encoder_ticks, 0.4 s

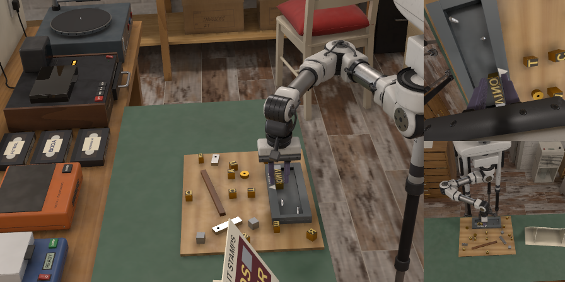R joints 86 91 -87 132 -87 92 -29, 573 -120 54, 0 0 -100, 97 -25 0, 28. Torso joints 626. Base. Camera 1080 1266 1150, -19 -81 -55, -96 26 -5
3026,3080,1063,3554,1058,3096,1715,28,626,0,0,2048

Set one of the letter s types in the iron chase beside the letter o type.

3021,3100,1080,3447,1080,3103,1817,32,626,0,0,2048
